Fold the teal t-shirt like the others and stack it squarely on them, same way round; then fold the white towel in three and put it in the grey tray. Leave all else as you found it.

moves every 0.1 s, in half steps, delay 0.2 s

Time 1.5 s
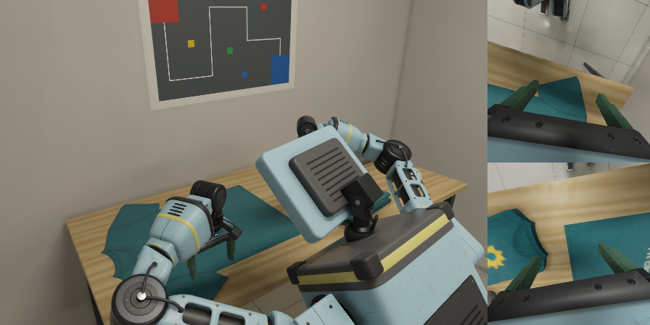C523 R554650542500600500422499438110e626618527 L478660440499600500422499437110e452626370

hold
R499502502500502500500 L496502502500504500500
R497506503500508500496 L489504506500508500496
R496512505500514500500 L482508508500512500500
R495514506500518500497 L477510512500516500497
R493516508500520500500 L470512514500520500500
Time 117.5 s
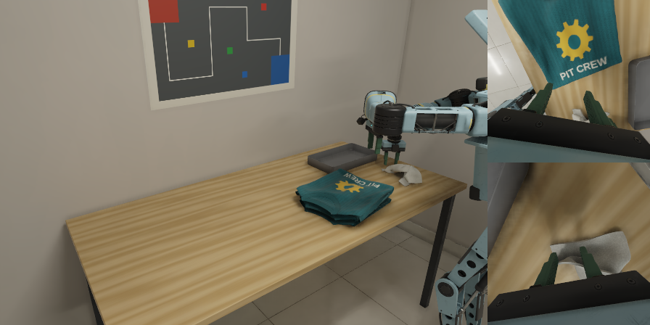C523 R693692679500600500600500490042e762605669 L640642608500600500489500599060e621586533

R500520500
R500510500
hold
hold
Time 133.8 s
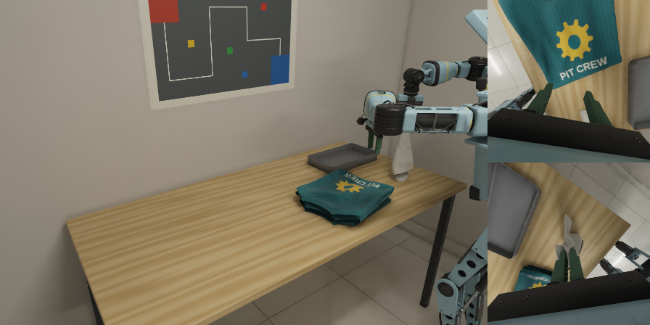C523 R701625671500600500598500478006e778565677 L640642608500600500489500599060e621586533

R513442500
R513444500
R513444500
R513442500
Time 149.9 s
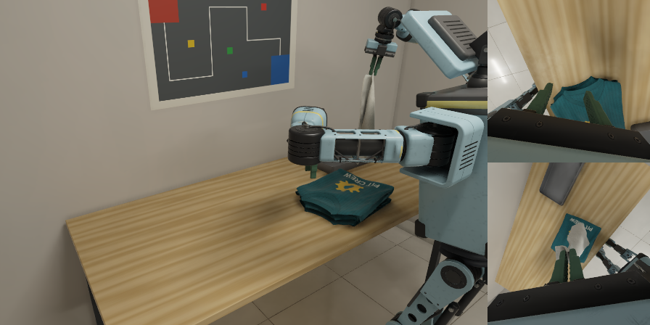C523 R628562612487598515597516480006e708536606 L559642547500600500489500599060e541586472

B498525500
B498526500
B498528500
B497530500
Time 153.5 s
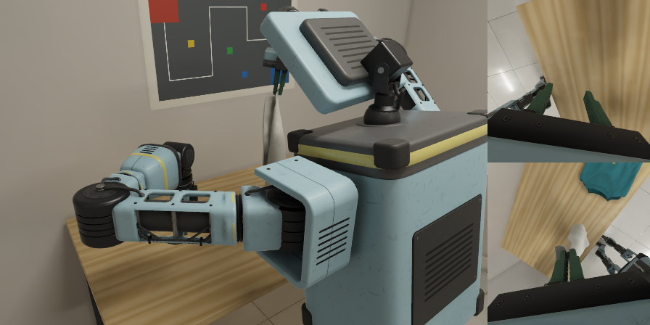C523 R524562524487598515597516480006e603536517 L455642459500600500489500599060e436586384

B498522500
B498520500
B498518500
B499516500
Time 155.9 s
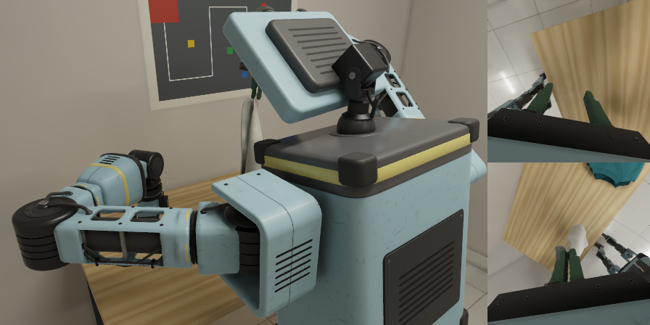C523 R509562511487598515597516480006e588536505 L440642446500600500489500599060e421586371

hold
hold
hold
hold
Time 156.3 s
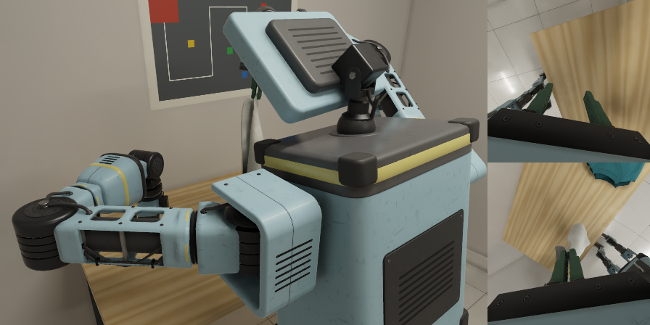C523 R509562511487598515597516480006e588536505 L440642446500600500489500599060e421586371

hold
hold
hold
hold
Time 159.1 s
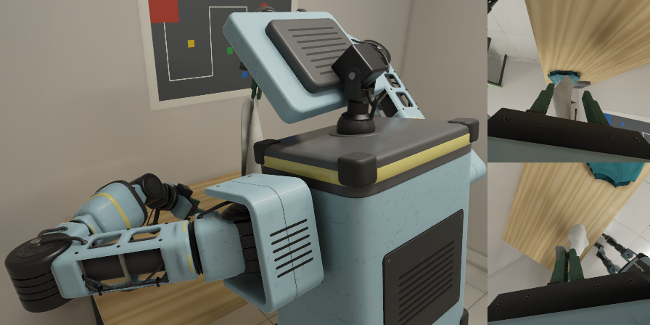C523 R509562511487598515597516480006e588536505 L473631471558552563435483574054e422599361

L529486522518486476497
L529486522515488476500
L529486522515488476500
L526488522515486476500
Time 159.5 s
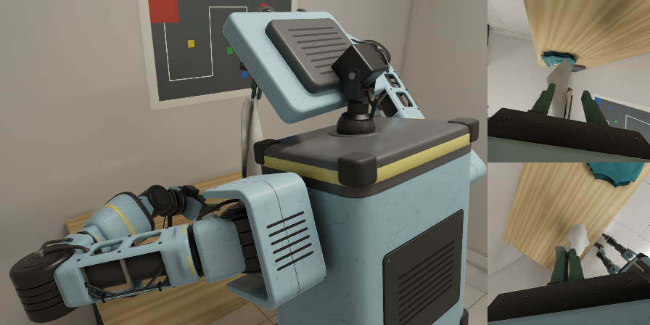C523 R509562511487598515597516480006e588536505 L478628475559535573426486566051e423604362

L524488521515486476500
L526488519514488478500
L523488517513490479500
L518490516513490482500
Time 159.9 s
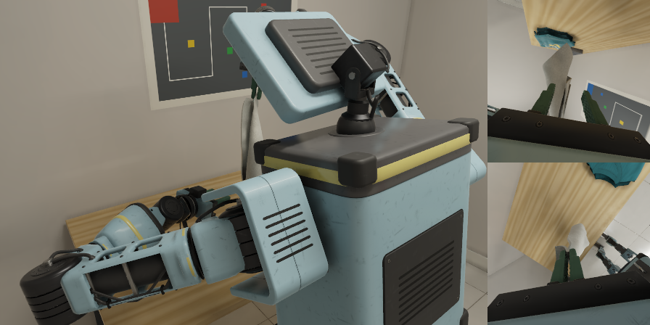C523 R509562511487598515597516480006e588536505 L484625480556516581418493557051e424611364

L515492513510492485500
L513492509508494488500
L509494508506494490500
hold
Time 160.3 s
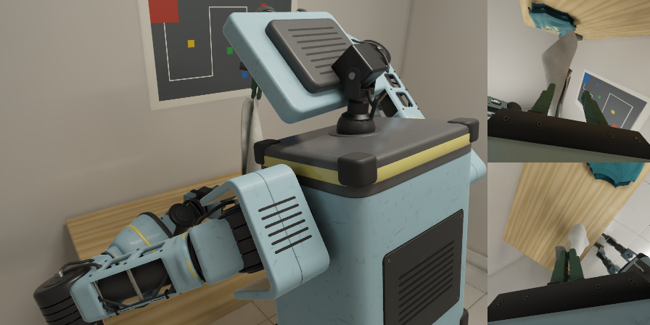C523 R509562511487598515597516480006e588536505 L488623483551502586414499551051e426618366

L502500501
hold
hold
L502488501500500500496
L502472504500500500490
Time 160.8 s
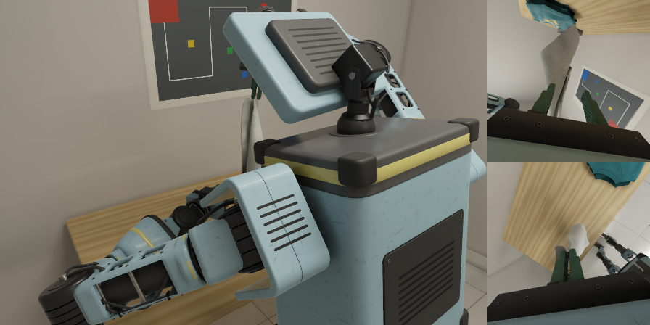C523 R509562511487598515597516480006e588536505 L488623484551500586414500551051e427619366

L501456508
L502450513500500500494
L505450515
L507450519500500500494
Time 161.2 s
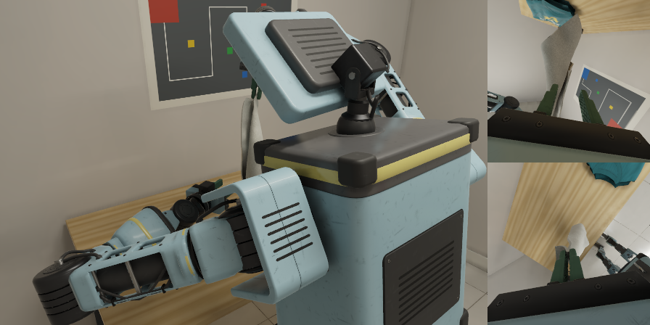C523 R509562511487598516597516480006e588536505 L489614485551500586414500551035e423607371

L509452521
L509456523500500500497
L512458526
L513462527e503460534
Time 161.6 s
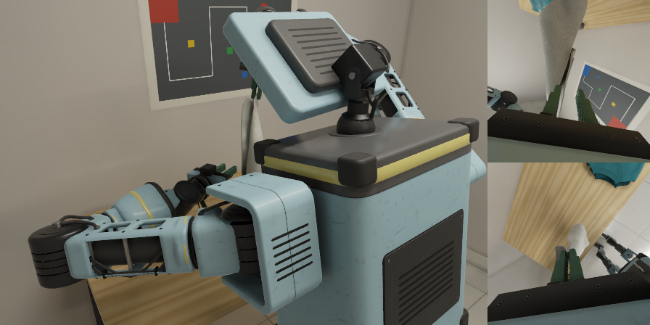C523 R509562511487598515597516480006e588536505 L490605489551500586414500551026e421595378

L515466531e506464536
L517468536e507466541
L515474531
L513484525
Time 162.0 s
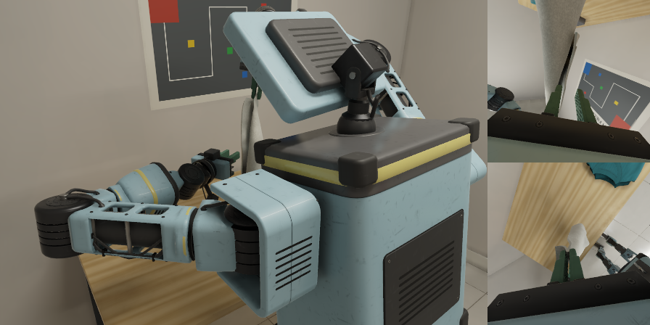C523 R509562511487598516597516480006e588536505 L494597496551500586414500551026e422587386

L508492512
hold
hold
hold
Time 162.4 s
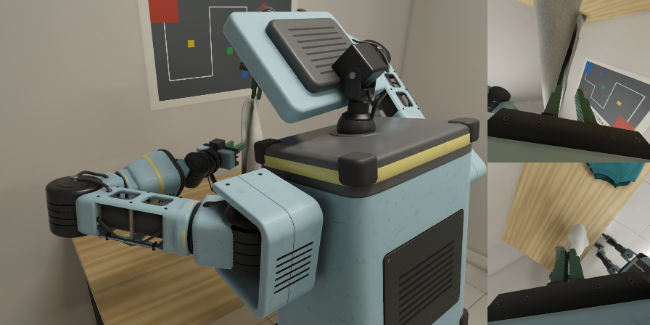C523 R509562511487598515597516480006e588536505 L496594500551500586414500551026e423584390

hold
L507500514
L515500526
L516500530
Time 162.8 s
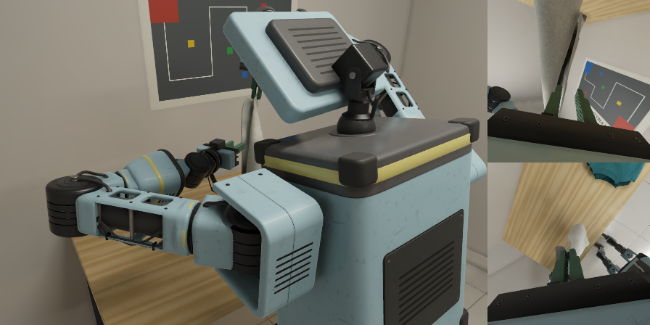C523 R509562511487598516597516480006e588536505 L497594502551500586414500551026e424584392

L515500529
L513500525
L511502520
L510502516
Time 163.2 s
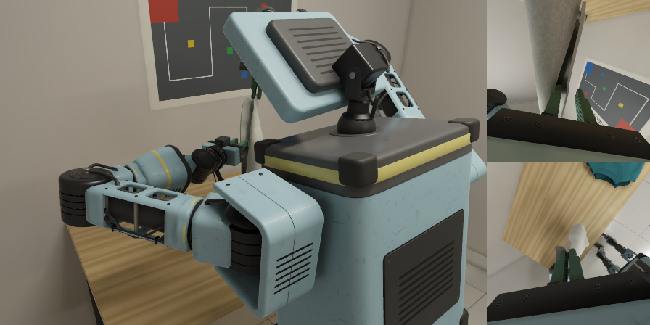C523 R509562511487598515597516480006e588536505 L500594507551500586414500551026e426583399

L508502515
L504500511
L502502507
L502506504
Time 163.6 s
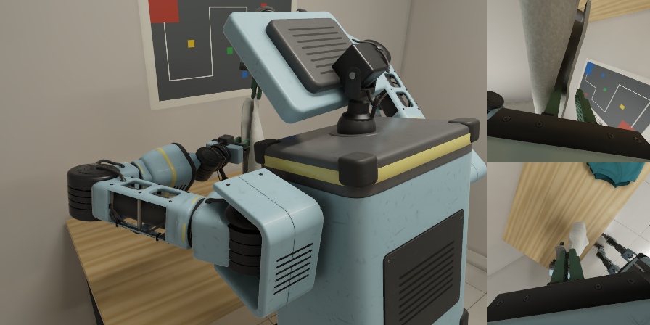C523 R509562511487598515597516480006e588536505 L502594511551500586414500551026e428583402

L500510503
L499516502
L499522502
L500524500
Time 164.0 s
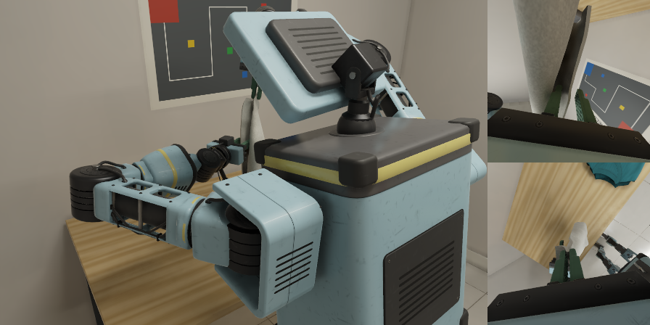C523 R509562511487598515597516480006e588536505 L502596512551500586414500551026e428585403

L500524500
L500522500
L500522500499500502500
L498520499
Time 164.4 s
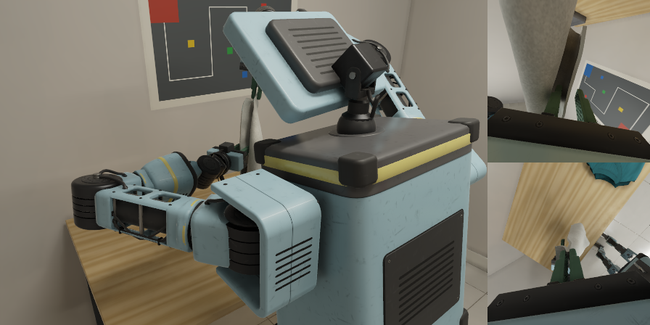C523 R509562511487598515597516480006e588536505 L502601512551500586414500551026e428590403

L498522499
L497522500
L500522500
L500522500
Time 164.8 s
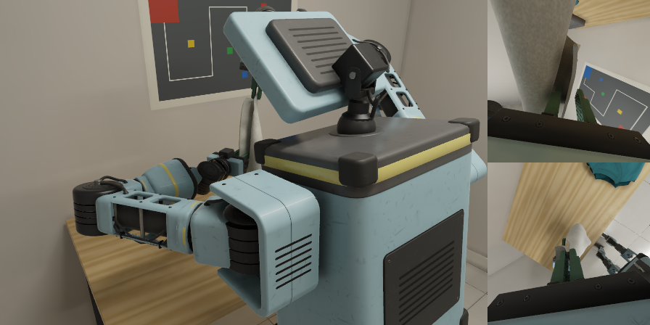C523 R509562511487598515597516480006e588536505 L501606512551501586414500551026e428593403

L498522499
L498522499e502534494
L498524499e502536494
L498524499e502530494
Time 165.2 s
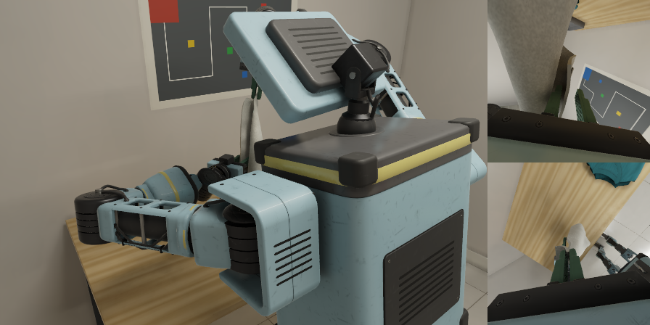C523 R509562511487598515597516480006e588536505 L501611511551500586414500551026e428599402

L498522499e502524494
L498512499e503514497
Le501506498
hold
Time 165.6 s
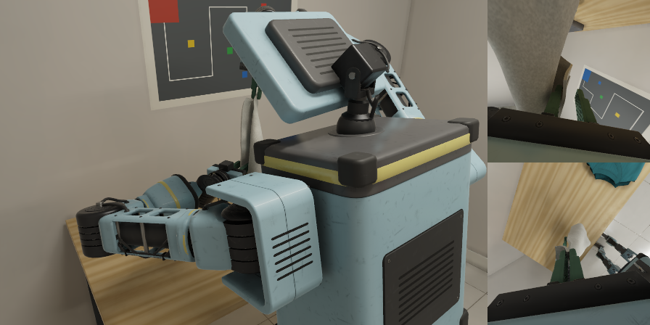C523 R509562511487598515597516480006e588536505 L501615511551500586414500551026e429605401

hold
L500508500
L498516499
L500516497
L500510497501500498491
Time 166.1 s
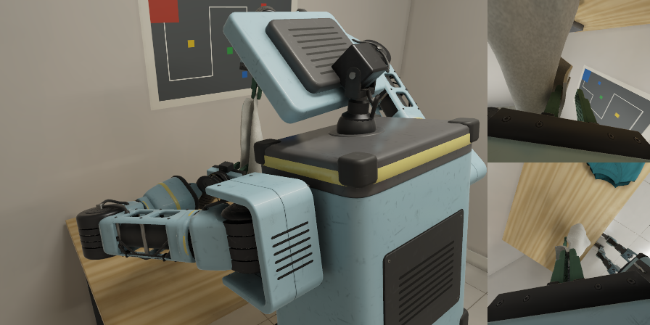C523 R509562511487598515597516480006e588536505 L501617511551501586414500551026e429607400

L501504498
L503502500500500500486
L504500498
L504500498
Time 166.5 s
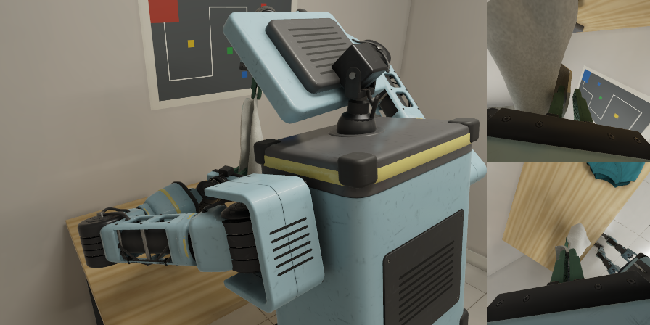C523 R509562511487598515597516480006e588536505 L501618511551500586414500551010e430609400

L501500498
hold
L500500500500500500491
hold
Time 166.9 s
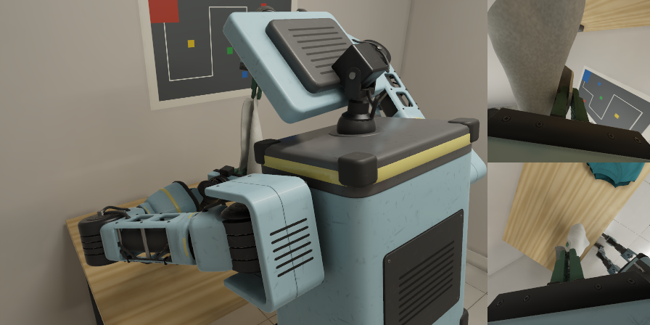C523 R509562511487598515597516480006e588536505 L501619510551500586414500551009e430608400

L503500500
hold
hold
hold
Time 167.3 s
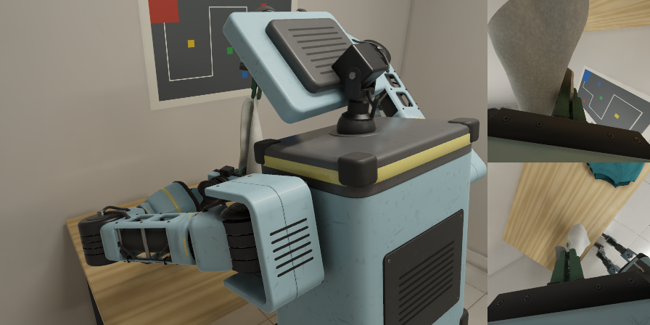C523 R509562511487598515597516480006e588536505 L502619510551500586414500551003e430608400

hold
hold
hold
hold
